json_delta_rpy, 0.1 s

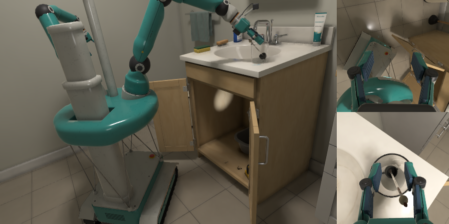R 171 -779 970, -7 -71 -70, -100 9 0, 40. L 445 305 954, 21 -24 -95, 53 -79 32, 65. Camera -986 -673 1185, 85 30 -43, 26 -96 -14

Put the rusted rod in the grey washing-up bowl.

{"right": {"position": {"x": -1.3, "y": 1.3, "z": 4.4}, "rotation": {"roll": -2.6, "pitch": 0.3, "yaw": -0.5}}}
